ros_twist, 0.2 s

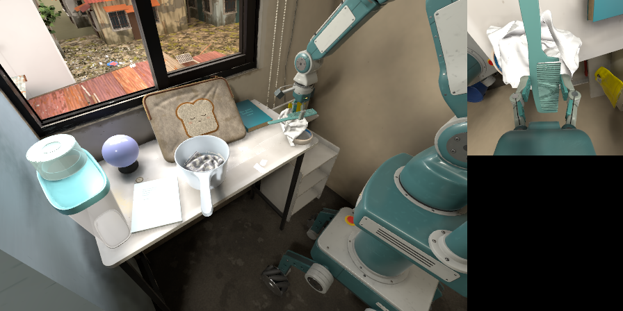R 474 -65 829, 1 0 -100, 90 -43 1, 40. Base. Camera 114 618 1311, 53 -50 -69, -70 -72 -2

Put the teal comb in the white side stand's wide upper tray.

twist: {linear: {x: -0.001, y: -0.242, z: -0.006}, angular: {x: 0.03, y: 0.00, z: 0.30}}
gripper: {position: 0.030}
cmd_vel: {linear: {x: 0.000, y: 0.000}, angular: {z: 0.00}}
